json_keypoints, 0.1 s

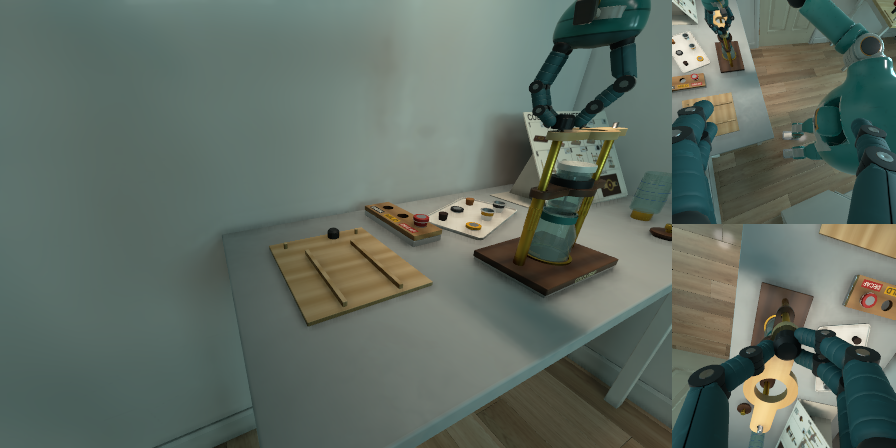R 571 -412 1033, 0 0 -100, 83 56 0, 16, tips 0 -16 144, 12 18 146, -12 16 146. L 380 85 1381, -16 -67 -72, -98 5 17, 126, tips 0 75 145, 12 -74 147, -12 -74 147. Base. Head -9 24. Camera 199 -14 1052, 90 -14 -41, -15 -99 0
{"right": {"points": [570.6, -411.2, 1152.9, 555.9, -421.5, 1032.9, 585.6, -401.6, 1032.9], "thumb": [0.0, -16.0, 144.4], "index": [11.5, 17.6, 146.2], "middle": [-11.5, 16.1, 146.0]}, "left": {"points": [399.2, 166.1, 1468.0, 308.2, 89.1, 1393.7, 452.0, 81.2, 1369.3], "thumb": [0.0, 75.1, 145.4], "index": [11.5, -74.1, 146.5], "middle": [-11.5, -74.1, 146.5]}, "base": [0.0, 0.0, 0.000], "head": [-0.150, 0.420]}

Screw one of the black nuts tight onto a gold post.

{"right": {"points": [569.4, -410.0, 1153.8, 559.0, -411.5, 1033.8, 579.8, -409.1, 1033.8], "thumb": [0.0, -1.6, 138.0], "index": [11.5, 3.6, 141.0], "middle": [-11.5, 3.3, 141.0]}, "left": {"points": [398.8, 166.2, 1467.9, 307.8, 89.2, 1393.6, 451.6, 81.2, 1369.2]}}
